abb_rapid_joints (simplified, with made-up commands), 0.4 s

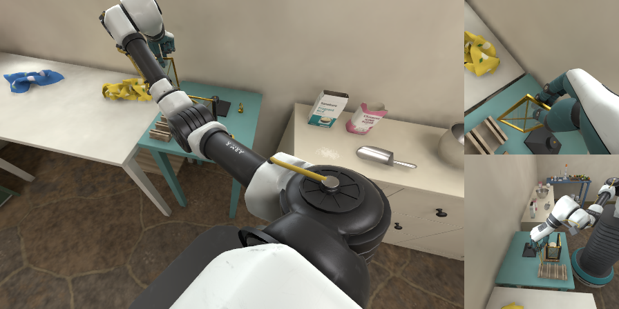R joints 70 7 58 -19 -88 28, 696 -363 252, 7 -6 -100, 78 -62 9, 0, tips 15 42 124, 24 54 125, 6 55 125, -10 42 56, -22 42 51. Torso joints 310. Base. Head -47 51. Camera 75 -58 581, 38 -45 -81, -72 -69 5
MoveAbsJ [69.7,6.6,58.1,-19.2,-87.5,27.8], v10, fine, tool0;
g_MoveTo 0.0;
Set_thumb [14.9,42.2,123.9];
Set_index [23.8,53.8,125.4];
Set_middle [6.4,54.5,124.7];
Set_ring [-10.1,41.7,56.5];
Set_little [-21.9,41.7,51.1];
Set_torso [310.4];
Set_base [0.0,0.0,0.0];
Set_head [-46.5,51.3];

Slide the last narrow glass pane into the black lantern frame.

MoveAbsJ [66.4,13.5,77.9,-1.0,-99.2,9.9], v200, fine, tool0;
Set_thumb [24.0,91.5,87.2];
Set_index [16.8,26.4,109.0];
Set_middle [4.2,29.8,107.5];
Set_ring [-10.2,43.7,55.4];
Set_little [-21.6,41.8,50.8];
Set_base [0.1,0.0,0.0];
